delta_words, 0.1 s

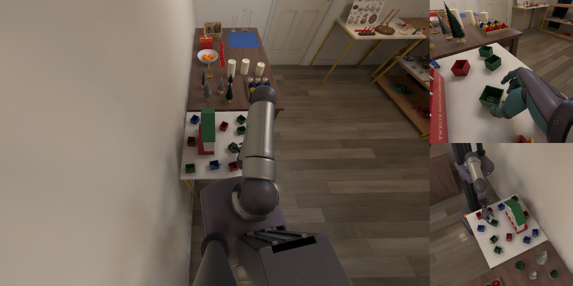R 149 871 462, -40 80 44, 74 0 68, 43, tips 15 7 124, 15 86 125, 6 43 75, -10 40 66, -21 39 60. Base. Camera 935, 0 87 50, 100 0 0

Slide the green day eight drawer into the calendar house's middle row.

R down 12 tipaway 0 close 9t500506500i500494500m500501500r500501500l500500500 B500500500
